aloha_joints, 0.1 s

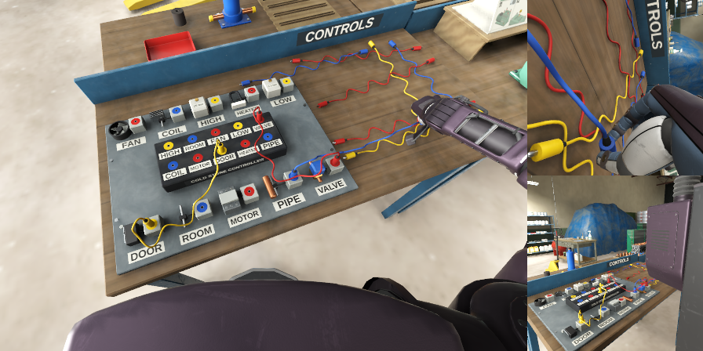R joints 60 61 -85 73 26 -36 26, 577 -463 69, 13 -58 -80, 98 22 1, 4, tips 12 28 104, 13 51 105, 5 37 55, -8 34 50, -18 33 45. Torso joints 726. Base. Head 0 62. Camera 115 -3 607, 47 0 -88, 0 -100 0
[1.054, 1.059, -1.488, 1.273, 0.461, -0.632, 0.458, 0.05, 0.012, 0.028, 0.104, 0.013, 0.051, 0.105, 0.005, 0.037, 0.055, -0.008, 0.034, 0.050, -0.018, 0.033, 0.045, 0.726, 0.000, 0.000, 0.000, -0.001, 1.083]

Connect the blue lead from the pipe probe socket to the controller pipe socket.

[1.095, 1.066, -1.541, 1.290, 0.468, -0.636, 0.481, 0.00, 0.013, 0.040, 0.100, 0.015, 0.038, 0.101, 0.005, 0.038, 0.053, -0.008, 0.035, 0.048, -0.018, 0.034, 0.044, 0.725, 0.000, 0.000, 0.000, 0.002, 1.082]
